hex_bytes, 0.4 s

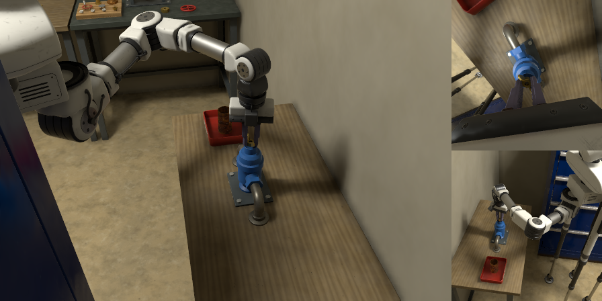R 57 684 881, 0 100 0, 100 0 -8, 17. Base. Camera 1662, -1 63 77, 100 1 0

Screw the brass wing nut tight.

8008048027FE80297FFF3800800800
